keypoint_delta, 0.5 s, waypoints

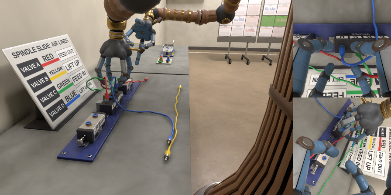R -53 189 1150, -29 54 -79, -95 -21 21, 27, tips 0 -23 163, 145 0 159, 0 23 163, -146 0 157. L -139 303 947, -8 100 -1, 58 4 -81, 61, tips 0 40 179, 41 0 179, 0 -40 179, -49 -2 178. Base. Camera 414, 0 38 93, 100 0 0

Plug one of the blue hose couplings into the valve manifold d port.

R501500499t500500500i502500498m500500500r499500500 L499400499499499504504500496t500500500i500500500m500501499r506503501 B500500500
